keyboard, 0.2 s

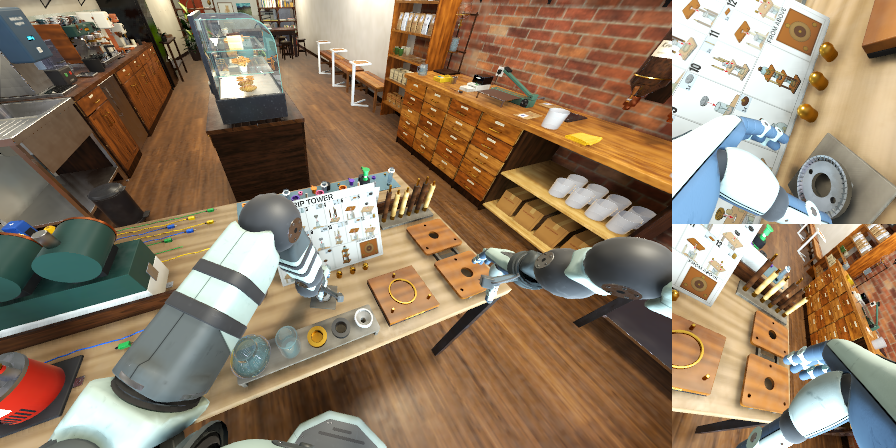R 334 455 279, 1 100 1, 17 -1 98, 81, tips 13 -10 103, 18 89 104, 3 90 105, -11 90 102. L -44 706 403, -1 100 0, -17 0 -98, 77, tips 13 6 104, 20 -81 105, 5 -85 105, -8 -34 55. Base. Head 10 45. Camera 1563, 0 71 71, 100 0 0

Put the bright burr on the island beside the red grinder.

L> f19 s9 x6 thumb 0 -4 1 index 0 2 0 middle 0 1 0
